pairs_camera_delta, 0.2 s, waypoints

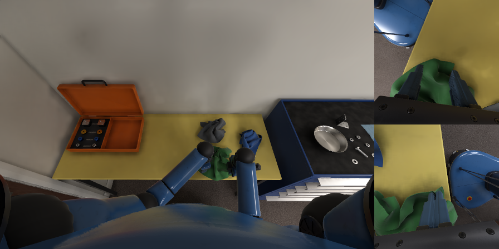R 240 253 835, 0 54 84, 0 84 -54, 2. L 79 231 859, 0 54 84, -28 -81 52, 50. Base. Head 0 57. Camera 887, 0 -54 -84

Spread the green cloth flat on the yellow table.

R: position x=+0 y=+0 z=+0 rotation rx=-0.1 ry=+0.0 rz=+0.0 grip=-2 | L: position x=+4 y=+7 z=+8 rotation rx=+0.0 ry=+0.5 rz=+0.8 grip=-4 | base forward=+0 left=+0 turn_left=+0.0
